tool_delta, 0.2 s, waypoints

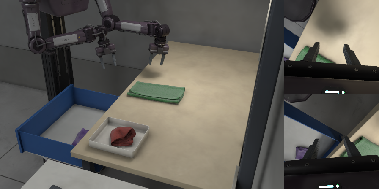R -194 830 1772, 20 97 -16, 93 -14 33, 60. L 85 834 1817, -15 99 3, 98 14 17, 60. Base. Camera 1737, 0 50 86, 100 0 0

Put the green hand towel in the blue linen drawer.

R499498499500500500500 L499497499500500500500 B503506493
